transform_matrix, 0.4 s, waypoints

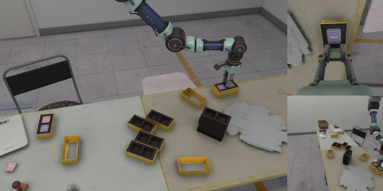R 193 523 80, 0 -1 -100, -99 -12 0, 26. Base. Camera 1095 -144 946, -71 15 -69, 21 98 0
matrix: 0.124 -0.992 0.003 0.193 -0.992 -0.124 -0.009 0.523 0.009 -0.002 -1.000 0.080; gripper: 0.026
base: 0.000 0.000 0.000

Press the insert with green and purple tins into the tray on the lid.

matrix: 0.124 -0.992 0.003 0.195 -0.992 -0.124 -0.012 0.511 0.012 -0.002 -1.000 0.135; gripper: 0.088
